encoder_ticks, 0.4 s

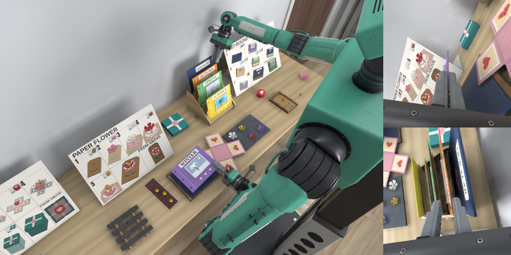R joints 48 34 -34 57 -102 91 -72, 698 -350 1071, -3 51 -86, 97 -19 -14, 18. L joints 17 27 -99 87 102 82 44, 391 79 903, 99 -15 -3, -6 -20 -98, 1. Torso joints 911. Base. Camera 112 671 2068, 34 -48 -81, -80 -60 1
2589,2440,1663,2692,882,3080,1227,18,2247,2358,921,3033,3211,2976,2547,1,911,0,0,2048

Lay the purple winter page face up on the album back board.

2589,2440,1663,2692,882,3081,1227,18,2240,2342,924,2987,3202,2971,2576,0,911,0,0,2048
